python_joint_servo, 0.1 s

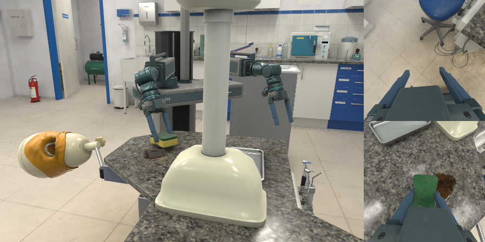R joints 35 21 18 22 -67 -46, 534 -411 816, 52 5 -85, 11 -99 0, 50. L joints 0 2 18 0 -65 0, 570 171 803, 42 1 -91, 0 -100 -1, 80. Torso joints 531. Camera 1397 -810 1160, -84 46 -28, 48 88 0
right.servo_j([0.614, 0.021, 0.018, 0.381, -1.164, -0.801])
right.gripper.move(0.050)
left.servo_j([0.000, 0.002, 0.018, -0.007, -1.138, 0.002])
left.gripper.move(0.080)
torso.move(0.531)

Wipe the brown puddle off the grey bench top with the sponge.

right.servo_j([0.578, 0.027, 0.024, 0.312, -1.107, -0.618])
right.gripper.move(0.047)
